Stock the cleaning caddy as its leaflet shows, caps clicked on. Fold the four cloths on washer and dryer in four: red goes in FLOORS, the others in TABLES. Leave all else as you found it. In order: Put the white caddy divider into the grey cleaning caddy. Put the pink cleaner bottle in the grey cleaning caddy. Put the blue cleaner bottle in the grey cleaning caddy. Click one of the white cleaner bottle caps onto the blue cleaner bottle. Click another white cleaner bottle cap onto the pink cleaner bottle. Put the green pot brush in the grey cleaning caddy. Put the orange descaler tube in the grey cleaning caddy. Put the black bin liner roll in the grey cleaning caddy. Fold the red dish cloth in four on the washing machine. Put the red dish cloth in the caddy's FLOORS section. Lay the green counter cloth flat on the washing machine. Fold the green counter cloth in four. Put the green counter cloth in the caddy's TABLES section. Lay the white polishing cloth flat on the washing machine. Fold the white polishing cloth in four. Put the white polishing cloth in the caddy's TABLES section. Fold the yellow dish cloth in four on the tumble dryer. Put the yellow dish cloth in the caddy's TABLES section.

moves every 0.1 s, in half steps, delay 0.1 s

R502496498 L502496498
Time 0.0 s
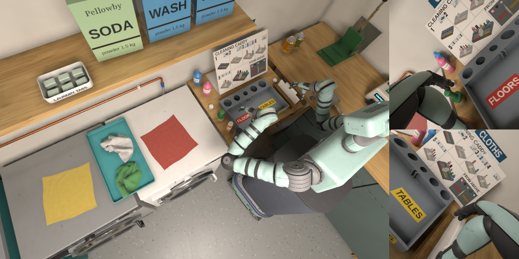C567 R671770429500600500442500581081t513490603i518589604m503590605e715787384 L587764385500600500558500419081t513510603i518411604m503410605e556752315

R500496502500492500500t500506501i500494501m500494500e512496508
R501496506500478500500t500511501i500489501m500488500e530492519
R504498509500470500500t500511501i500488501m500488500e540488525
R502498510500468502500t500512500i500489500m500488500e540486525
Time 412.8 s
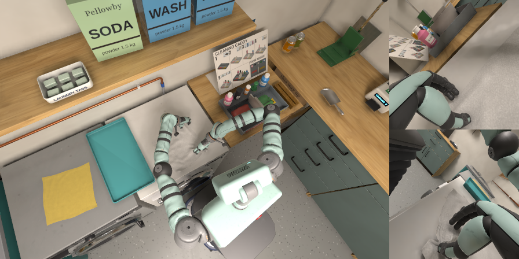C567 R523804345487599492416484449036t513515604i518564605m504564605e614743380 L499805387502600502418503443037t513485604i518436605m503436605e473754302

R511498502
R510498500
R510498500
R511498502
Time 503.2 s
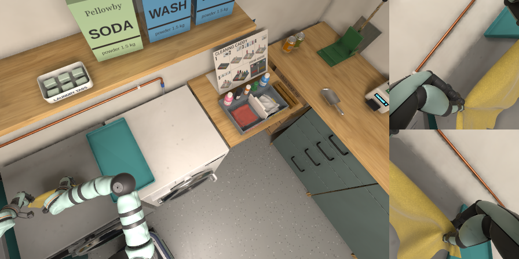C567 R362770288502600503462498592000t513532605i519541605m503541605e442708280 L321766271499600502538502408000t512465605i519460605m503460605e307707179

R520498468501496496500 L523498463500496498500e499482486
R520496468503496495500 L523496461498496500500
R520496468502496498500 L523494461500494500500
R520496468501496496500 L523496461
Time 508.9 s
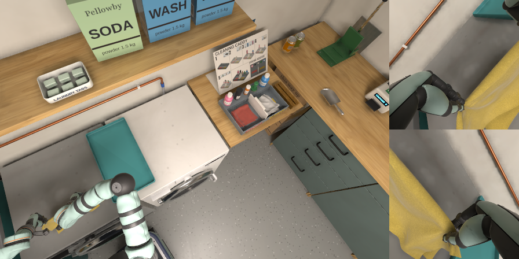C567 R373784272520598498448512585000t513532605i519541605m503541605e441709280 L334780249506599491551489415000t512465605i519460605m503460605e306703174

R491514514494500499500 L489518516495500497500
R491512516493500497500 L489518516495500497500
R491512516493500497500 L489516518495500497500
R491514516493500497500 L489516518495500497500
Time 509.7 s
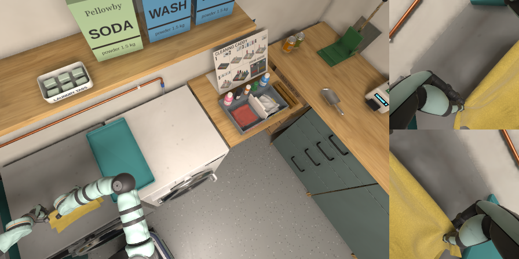C567 R369792279524596488449523583000t513532605i519541605m503541605e439717282 L328789257512598482551479416000t512465605i519460605m503460605e307712181

R491512516493500497500 L489516518495500497500
R491514516493502497500 L489516518495500497500
R491514514493500497500 L491518516495500497500
R492514514494500499500 L489518516495500497500
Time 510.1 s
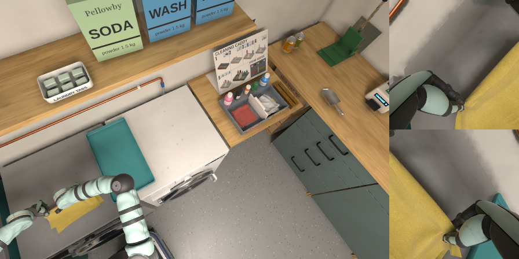C567 R366795283527595482450529582000t513532605i519541605m503541605e437721282 L326794261514596478550474417000t512465605i519460605m503460605e309716185

R493514516496500499500 L489518518495500497500
R491514516495500497500 L489518518496500499500
R491514514493500497500 L491518516496500499500
R491514516493500497500 L489518516495500497500
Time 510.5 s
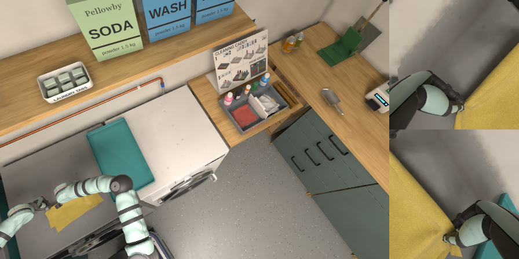C567 R364799287529593478451534580000t513532605i519541605m503541605e435725281 L323798266516595474549469419000t512465605i519460605m503460605e311722189

R492512514494500499500 L489514516495500497500
R497506507 L496508509
hold
R502496498
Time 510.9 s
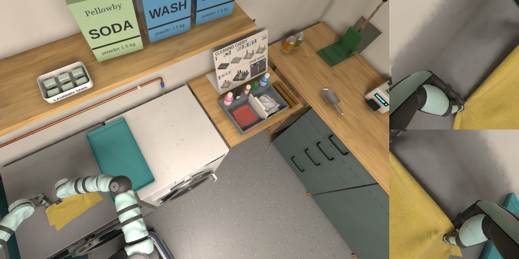C567 R363802289529592474451538579000t513532605i519541605m503541605e433729281 L322801269518594471549466420000t512465605i519460605m503460605e313726193

L501496496
hold
hold
Lt501492497i499504499m501502499
Lt501500499i499497501m500494500
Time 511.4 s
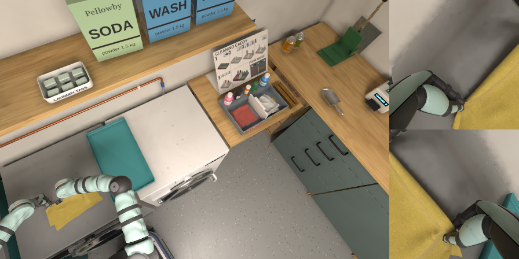C567 R363802289529592474451537579000t513532605i519541605m503541605e433729281 L322801269518594471549466420000t512465605i519460605m503460605e313726192

Lt501510500i500488501m500488501
Lt500513500i501485501m500485500
R502496498500500498500 Lt501512500i500487500m500487500
Lt500507500m500493499
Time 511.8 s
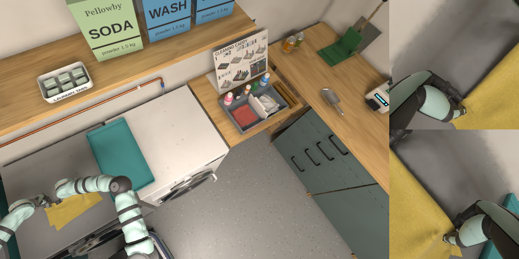C567 R363802289529592474452538579000t513532605i519541605m503541605e433729281 L322801269518594471549466420012t513473605i519449606m503448606e313726192

Lm500497500
hold
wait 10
L500490498
L500482500
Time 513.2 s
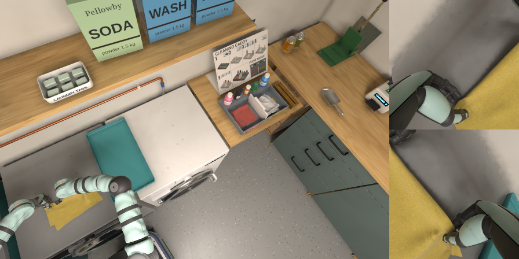C567 R363802289530592474452538579000t513532605i519541605m503541605e433729281 L322801269518594471549466420022t513478605i518444606m503443605e313726192

L500480500
L500480498
L502480498
L501482496
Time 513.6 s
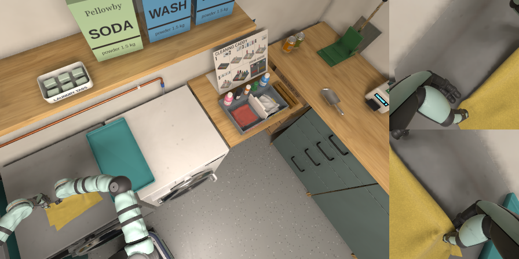C567 R363802289530592474452538579000t513532605i519541605m503541605e433729281 L321798269518594471549466419022t513478605i518444606m503443605e313725192

L506484476510496508500
L514484455522494516500
R502496498 L519484443526494519500e475452454
L519486443528494517500e482458461
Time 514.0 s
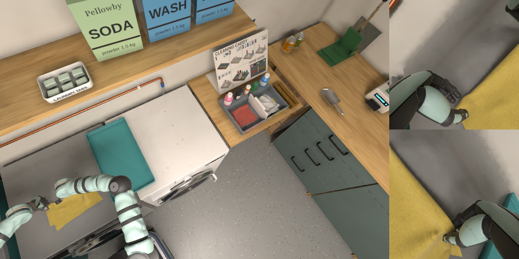C567 R363802289530592474452538579000t513532605i519541605m503541605e433729281 L322795265512597479553476418022t513478605i518444606m503443605e309719187

L520488445526494517500e483476465
L520488445526492517500e484488469
L518490446526492517500e487496476
L517490450524494518500e488504482
